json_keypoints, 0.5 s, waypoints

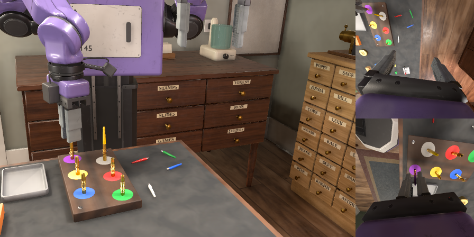R 467 -91 877, 0 0 -100, 88 48 0, 16. L 562 169 1091, 0 0 -100, 0 100 0, 94. Camera 1166 -35 1179, -91 23 -36, 22 97 5
{"right": {"points": [466.0, -90.8, 997.1, 450.5, -99.3, 877.0, 482.5, -82.0, 877.1]}, "left": {"points": [562.2, 168.5, 1211.4, 562.2, 225.5, 1091.4, 562.2, 111.5, 1091.4]}}

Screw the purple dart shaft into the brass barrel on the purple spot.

{"right": {"points": [466.9, -90.9, 996.7, 461.7, -107.9, 876.6, 472.5, -73.2, 876.7]}, "left": {"points": [562.4, 168.3, 1211.2, 562.4, 225.3, 1091.2, 562.4, 111.3, 1091.2]}}
